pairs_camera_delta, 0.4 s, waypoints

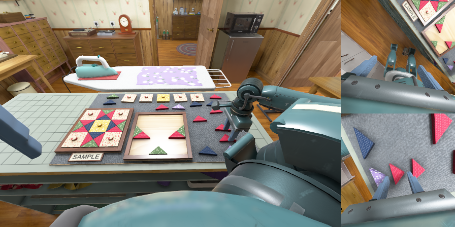R 243 82 529, 0 74 68, -3 -68 74, 48. L -224 66 132, 0 73 68, 82 -40 42, 110. Base. Head -35 43. Camera 470, 0 -73 -68

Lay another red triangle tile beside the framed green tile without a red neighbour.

R: position x=+1 y=+21 z=+21 rotation rx=+0.5 ry=+0.2 rz=-0.2 | L: position x=+0 y=+0 z=+0 | head pan=+0.1 tilt=+0.0
